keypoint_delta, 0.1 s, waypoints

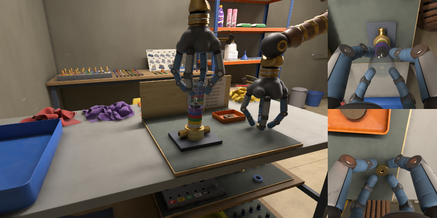R 372 292 670, 0 100 0, 92 0 -39, 40, tips 0 -30 179, 30 0 179, 0 30 179, -30 0 179. L 100 132 585, 0 100 0, 88 0 -48, 52, tips 0 35 179, 36 0 179, 0 -37 178, -36 0 179. Camera 331, -1 33 95, 100 2 0

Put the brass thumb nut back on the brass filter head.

R500504500496500503504500497t500500500i500500500m500500500r500500500 L500514500487500507512500492t500491496i487501494m500511496r513500495
